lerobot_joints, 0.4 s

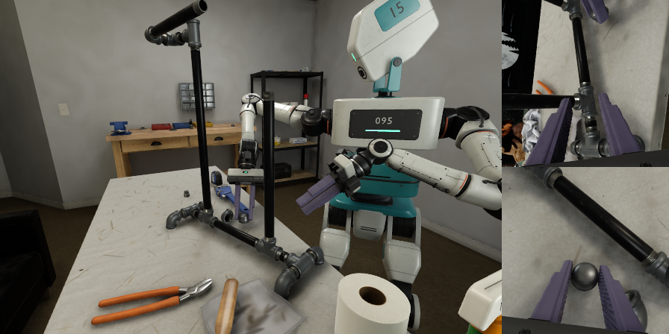R joints 45 111 -74 132 -106 26 14, 372 -405 42, 54 17 -82, 30 -95 0, 35. L joints 60 9 -76 116 -151 67 -24, 410 -193 131, 45 -69 -56, -62 22 -76, 37. Torso joints 251. Camera 1054 -62 424, -88 -40 -26, -41 91 -2
{"right_j1.pos": 44.7, "right_j2.pos": 111.3, "right_j3.pos": -73.9, "right_j4.pos": 131.5, "right_j5.pos": -106.1, "right_j6.pos": 25.7, "right_j7.pos": 14.3, "right_grip.pos": 28, "left_j1.pos": 59.8, "left_j2.pos": 9.0, "left_j3.pos": -75.9, "left_j4.pos": 115.8, "left_j5.pos": -151.0, "left_j6.pos": 67.0, "left_j7.pos": -23.5, "left_grip.pos": 29, "t1.pos": 251.4}

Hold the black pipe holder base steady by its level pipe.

{"right_j1.pos": 50.6, "right_j2.pos": 116.4, "right_j3.pos": -60.1, "right_j4.pos": 134.9, "right_j5.pos": -87.3, "right_j6.pos": 37.7, "right_j7.pos": 7.5, "right_grip.pos": 20, "left_j1.pos": 57.9, "left_j2.pos": -0.1, "left_j3.pos": -79.3, "left_j4.pos": 96.2, "left_j5.pos": -153.9, "left_j6.pos": 56.0, "left_j7.pos": -27.0, "left_grip.pos": 29, "t1.pos": 250.7}
